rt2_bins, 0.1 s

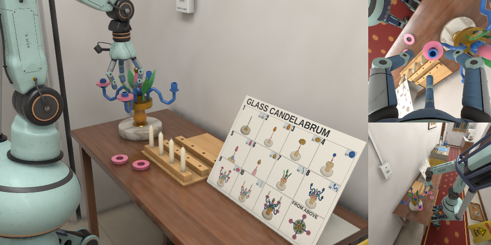R 279 -11 259, 3 3 -100, 100 4 3, 72, tips 0 -44 147, 38 22 147, -38 22 146. Base. Camera -538 -1146 669, 65 66 -38, 71 -70 -1

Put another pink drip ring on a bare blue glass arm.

0 121 112 128 127 128 122 120 128 127 128 129 128 128 126 129 128 128 128 128
